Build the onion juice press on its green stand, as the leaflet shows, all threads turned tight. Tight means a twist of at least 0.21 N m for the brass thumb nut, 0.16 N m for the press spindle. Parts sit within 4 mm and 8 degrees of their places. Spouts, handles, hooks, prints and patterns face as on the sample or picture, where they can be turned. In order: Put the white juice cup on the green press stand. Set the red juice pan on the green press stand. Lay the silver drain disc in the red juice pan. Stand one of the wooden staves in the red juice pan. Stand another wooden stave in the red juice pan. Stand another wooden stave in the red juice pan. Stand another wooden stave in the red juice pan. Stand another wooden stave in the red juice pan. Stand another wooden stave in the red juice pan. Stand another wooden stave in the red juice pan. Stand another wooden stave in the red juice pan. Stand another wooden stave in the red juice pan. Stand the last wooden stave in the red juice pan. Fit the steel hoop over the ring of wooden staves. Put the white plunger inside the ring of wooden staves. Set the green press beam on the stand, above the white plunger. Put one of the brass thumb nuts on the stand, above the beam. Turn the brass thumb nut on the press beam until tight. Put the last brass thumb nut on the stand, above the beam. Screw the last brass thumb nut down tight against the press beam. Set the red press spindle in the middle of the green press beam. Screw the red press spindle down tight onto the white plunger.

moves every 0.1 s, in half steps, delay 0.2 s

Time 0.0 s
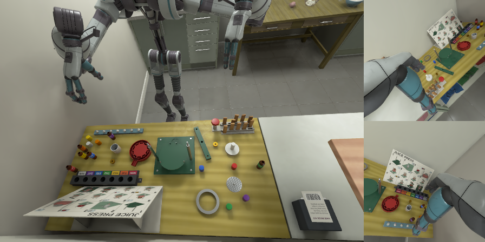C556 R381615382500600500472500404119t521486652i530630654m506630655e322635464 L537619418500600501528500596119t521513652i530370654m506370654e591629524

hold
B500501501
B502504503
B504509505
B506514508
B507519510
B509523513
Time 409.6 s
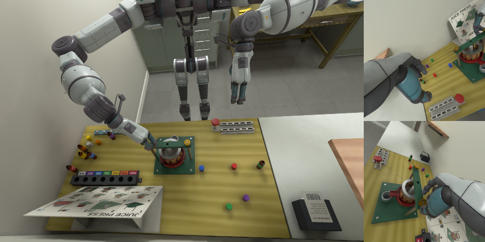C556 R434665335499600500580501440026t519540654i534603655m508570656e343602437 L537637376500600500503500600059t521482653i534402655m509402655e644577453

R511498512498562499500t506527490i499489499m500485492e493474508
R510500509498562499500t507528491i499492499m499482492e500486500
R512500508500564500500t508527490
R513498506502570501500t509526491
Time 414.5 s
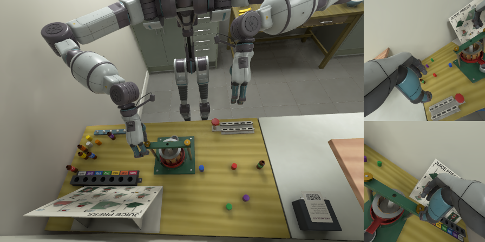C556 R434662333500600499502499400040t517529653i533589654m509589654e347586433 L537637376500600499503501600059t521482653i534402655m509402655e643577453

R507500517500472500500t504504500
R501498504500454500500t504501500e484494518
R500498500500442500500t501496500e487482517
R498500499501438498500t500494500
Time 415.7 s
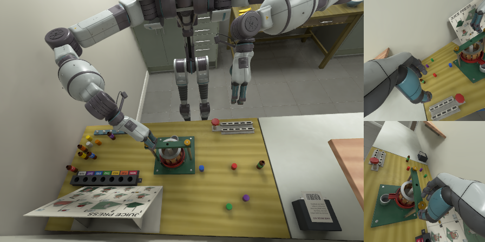C556 R435662336500600499590500457041t521527653i533589654m509589654e345597435 L537637376500600499503501600059t521482653i534402655m509402655e644577453

R503498497500440500500
R502500499502456501500
hold
R499500502501494502500
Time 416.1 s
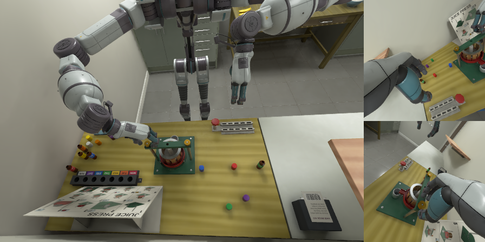C556 R435662335501600498600499501041t521527653i533589654m509589654e352603428 L538637376500600499503501600059t521482653i534402655m509402655e643577453

R498498501
hold
R500506500
R498514499502500501500e502498499
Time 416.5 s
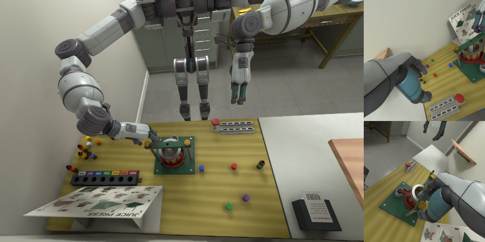C556 R435662336500600499600500502041t521527653i533589654m509589654e353603427 L537637376500600499503501600059t521482653i534402655m509402655e644577453

R498516501t500503500i500498500m500497500
R498508499502500501500t500505500i500496500m500495500
Rm500495500
R500500500t500503500i500496500m500495500
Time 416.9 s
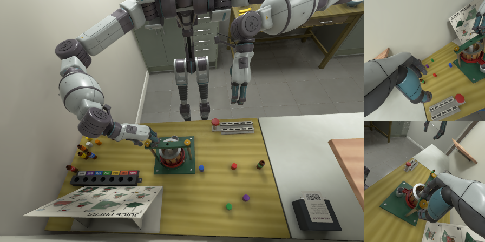C556 R435665336500600500600500502035t521531653i533586654m509585655e353603427 L537637376500600500503500600059t521482653i534402655m509402655e643577453

Rt500503500i500496500m500495500
Ri500496500m500495500
Rt500503500i500496500m500495500
Rt500503500i500496500m500495500
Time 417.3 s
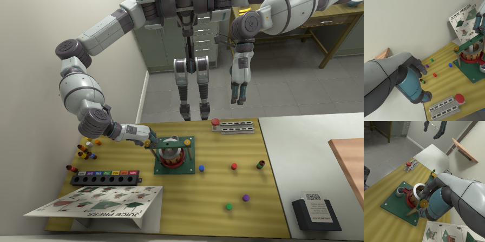C556 R435665336500600500600500502027t521534653i533582654m509580655e353603427 L537637376500600499503501600059t521482653i534402655m509402655e643577453

Rt500503500i500496500m500500499
Rt500504500i500496500m500501499
Rt500499500i500501500m500498499
Rt501508498i500497499m500493498
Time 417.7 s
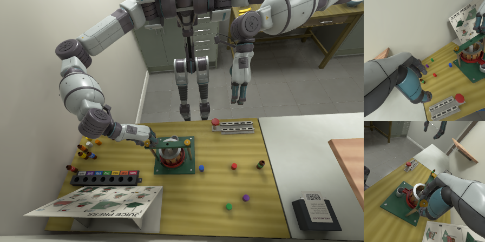C556 R435664336500600500600500502022t521536653i534578655m509579654e353603427 L538637376500600499503500600059t521482653i534402655m509402655e643577453

Rt501516496i499492498m500489497
Rt501515496m500491497
Rt501517495i499492497m499490496
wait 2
Rt501518495
hold
R500500500500512500500t502519494i498491497m500490496
R500500500500536500500m500489496
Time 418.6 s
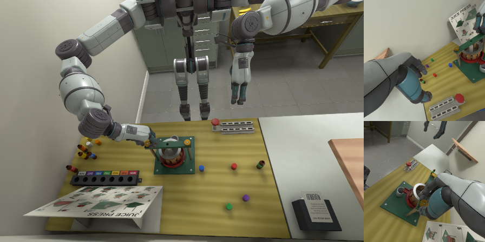C556 R435665336500600500600500501019t522538653i534577654m509577654e353603427 L537637376500600499503500600059t521482653i534402655m509402655e643577453

R499500502500556500500t502520494
R499500502500566500500e459474540
R500500500498570499500t502523492i498490497m499487495
R500500500498570499500t502524492i498489497
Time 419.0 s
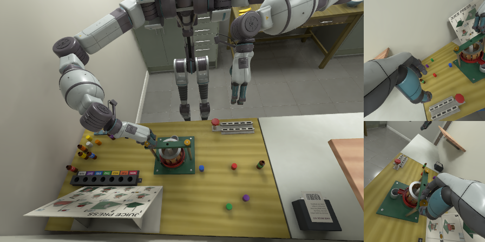C556 R435665336499600501592501461019t522538653i533577654m509577654e347600433 L537637376500600500503500600059t521482653i534402655m509402655e644577453

R500500500498566499500
R500500500500564500500
R500500500500564500500
R500500500500564500500
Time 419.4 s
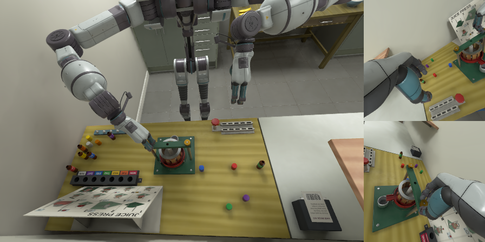C556 R435665336500600501567501426018t522538653i533576654m509577654e342595438 L537637376500600499503501600059t521482653i534402655m509402655e644577453

R500500500500564500500
R501500498499566502500
R501500498499574502500
R501500498499582502500
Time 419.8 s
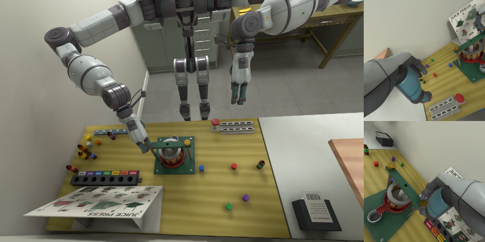C556 R435665336500600501525501403018t522538653i533576654m509576654e343594437 L537637376500600500503500600059t521482653i534402655m509402655e644577453

R501500498499590502500e547502449
R501500498499598502500
R501500496501602502500e576504429
R499500496501604502500
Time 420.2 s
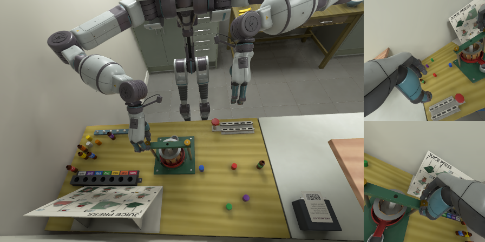C556 R435665336501600500453500412018t521538653i533576654m509576654e351595428 L537637376500600499503501600059t521482653i534402655m509402655e643577453

R499500496501604504500e588512431
R499500498503604505500t503524492i499492497m499489495e594486432
R499500498503594503500t502512497i499496499m500495498e587452441
R499500498503578503500t501500500i500501500m501500500e574436456
